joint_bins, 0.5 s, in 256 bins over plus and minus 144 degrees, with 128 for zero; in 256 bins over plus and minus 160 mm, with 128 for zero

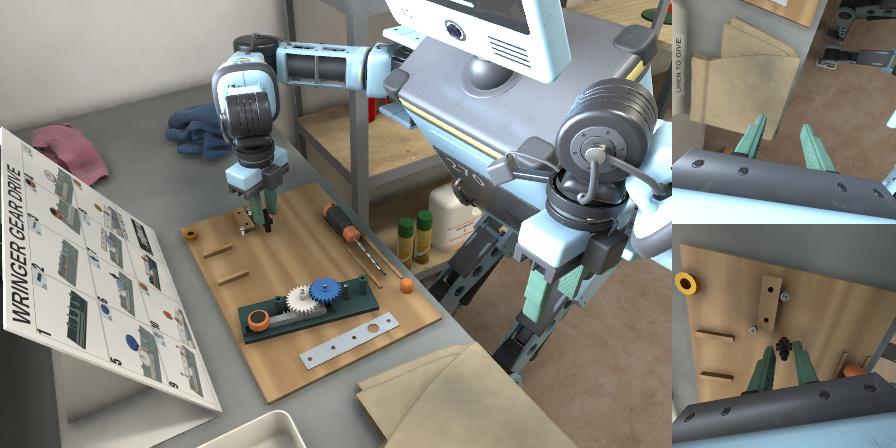R joints 127 51 -85 118 95 -96 -42, 463 -225 854, 0 0 -100, -94 -33 0, 25. L joints 148 66 -73 123 122 -116 -25, 364 310 1027, 0 0 -100, -100 0 0, 48. Torso joints 281. Base. Camera 766 516 1466, -41 -66 -64, -83 56 -4

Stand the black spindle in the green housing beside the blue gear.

128 128 128 128 128 128 128 0 128 128 128 128 128 128 128 111 128 128 128 128
